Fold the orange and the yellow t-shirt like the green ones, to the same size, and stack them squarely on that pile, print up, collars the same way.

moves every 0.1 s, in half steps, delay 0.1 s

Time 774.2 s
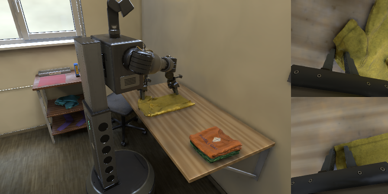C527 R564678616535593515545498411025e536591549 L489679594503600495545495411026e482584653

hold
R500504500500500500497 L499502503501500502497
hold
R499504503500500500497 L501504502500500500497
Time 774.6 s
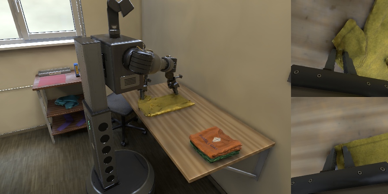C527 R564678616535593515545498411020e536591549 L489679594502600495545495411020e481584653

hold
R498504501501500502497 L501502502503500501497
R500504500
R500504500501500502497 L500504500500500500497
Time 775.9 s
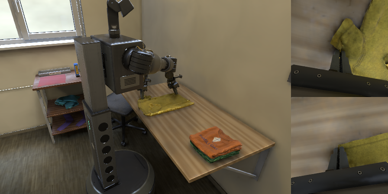C527 R564678616535592515545498411003e536591549 L489679594502600495544495411004e481584653

hold
hold
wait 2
R500504500500500500490
L500502500
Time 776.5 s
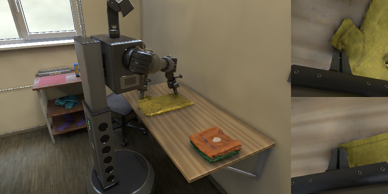C527 R564678616535593516545498411004e536591549 L489679594502600495544495411004e482584653

R500502500 L500498500
R500498500501500502500 L500492500502500499500
R500494500503500503500 L500484500503500501500
R500492500 L500480500503500501500
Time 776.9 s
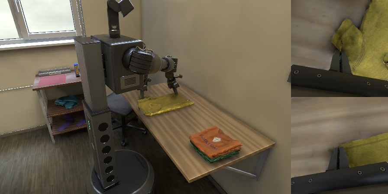C527 R564677616534593516545499411003e537591548 L489677594502600496545495411003e482584653

R501490497503500503500 L501478496503500501500
R499488498505500503500 L502474493504500501500
R501488497506500504500 L504470492505500503500
R503488495506500504500 L505466488505500503500
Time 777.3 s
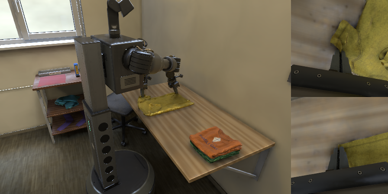C527 R564675616532593519545503411003e543589545 L489672593501600498545498411003e487578650

R504486492506500506500 L506464486505500503500
R503484491506500506500 L507462481505500503500e541458464
R507484489508500506500 L511462475505500503500e548446453
R506484487508500506500 L514464470505500503500e551438444
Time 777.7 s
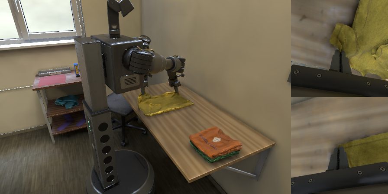C527 R565672614528593523545509411003e550588540 L491664590500600502545502411003e495570643

R508486485508500506500 L514468466505500503500e548446440
R508488485508500506500 L516470463505500503500
R508490485508500506500 L517474463505500503500
R507490483506498506500 L519476460506500504500
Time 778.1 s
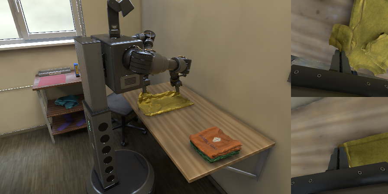C527 R566669611525593528544515412003e558588533 L494658583498600506545506411003e504560631

R509492482506498506500 L518482458506500504500
R509494482509500508500 L519486456505500503500e531472433
R508498480509500508500 L519492456504500501500e530462429
R508498480508500506500 L521494455505500503500e526470431
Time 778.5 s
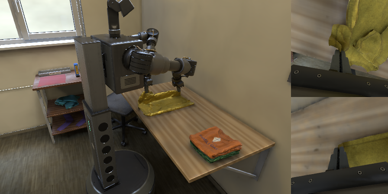C527 R568668607520592533544522413003e564589526 L498655574496600509545510411003e511554618

R508500480508500506500 L519500456505500503500
R508502480508500506500 L519504456505500503500
R509504482508498506500 L521510460505500503500
R509504482508498506500 L519512460505500503500
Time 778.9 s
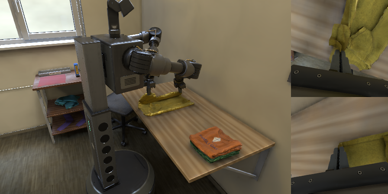C527 R570668604517591538543528414003e568590520 L502655566494599513544514412003e514553609

R508506485508498506500 L517518461507500502500
R508508485508500506500 L516522463
R506510486508500506500 L516526465504500501500
R506512486508500506500 L514528470505500503500
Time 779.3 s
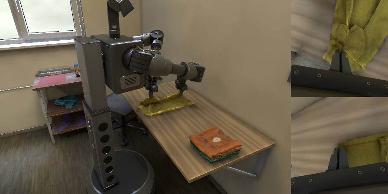C527 R572670600513589543542535416003e572593511 L506660558493598517544518412003e518558596

R507512489508498506500 L510530474505500503500
R506512492508498506500 L510530478504500501500
R504514492506498506500 L507530483504500501500
R501512496506500504500 L506528487504502501500e501542479
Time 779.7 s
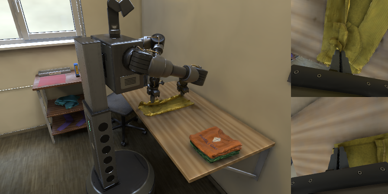C527 R573672599509588548542540418003e573595506 L508665553491598520544522413003e519562590

R501510497506500504500 L503526491504500501500e499550490
R501510497505500503500 L502524493503500501500e497552497
R501508497505500503500 L501522496503500501500e497538497
R499508498 L499518498503500501500e497532497
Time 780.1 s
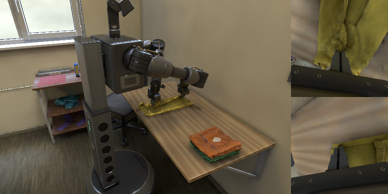C527 R573674598507586550541544420003e573598503 L509671552490597522544524413003e518571587

R500506500503500503500 L499514498e497522499
L499510498502500499500e497518499
R500502500
L500502500
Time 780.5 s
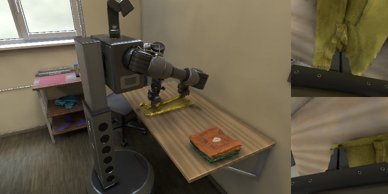C527 R573675598505585552540546421003e573599502 L509673551490597524543526414003e518576587

hold
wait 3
L500500500501500502500
R500498500500500500531 L500500500500500500531
L499498498497500499500
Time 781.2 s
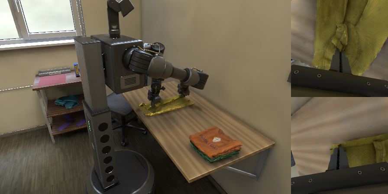C527 R573676598505585552540546421003e573599502 L509673551489596524543526414003e518577586

R501496497 L499498498496500499500e502484506
R501494497 L501498497496500499500e503480501
R501494497 L501496497497500497500e502484499
R501496497 L501496497495500497500e501490504
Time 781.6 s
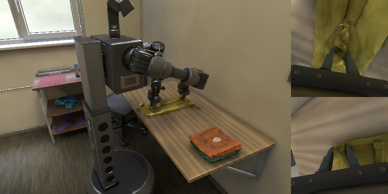C527 R573675597505585552540546421034e574599501 L509673551490597522544524413035e518575587

R501494497 L501498497493500498500
R501494497 L504498494493500498500
R503492495497500499500 L506496487490500495500
R503490491495500497500 L510496480486500494500
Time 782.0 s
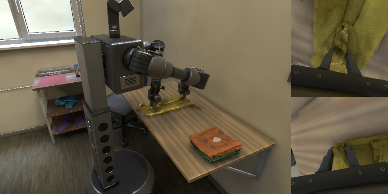C527 R574674597505585552540546421034e574598501 L509673550492598518544520412034e518573589

R505486488494500496500 L512494477483500493500
R506484486492500496500 L512490479483500493500
R507482483491500497500 L510486484485500492500
R509480482491500497500 L509486489487500494500
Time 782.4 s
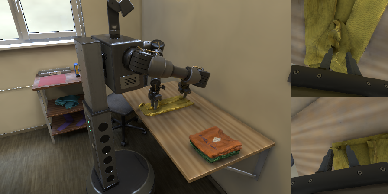C527 R575671594507587548541542419034e575596501 L512671546497600507545508411034e518573593

R510480480491500497500 L506484494490500495500
R510478478488500495500 L506480498491500497500
R509476476486498496500 L505478503492500496500
R506476473484498497500 L506474504494500496500
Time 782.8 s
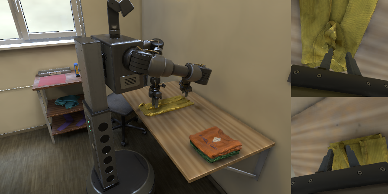C527 R577667590510591541542534416034e577590502 L513667545501600499545499411034e517571600

R507474468484498497500 L508468506496500495500
R507472464482498497500 L509462508496500495500
R508468460479500499500 L509458508499500496500
R505466458477500499500e504452518 L510454511499500496500
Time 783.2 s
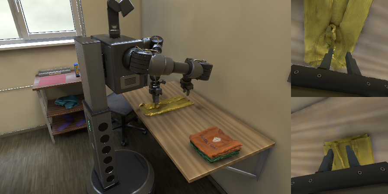C527 R579661583512594531544523413034e578583503 L515661546504600496545494411034e516565603

R504468459479498499500e504448513 L510456511499500496500
R506472467482498497500e502452514 L508462512501500496500
R505482475485500499500e499464515 L505472509
R502490487
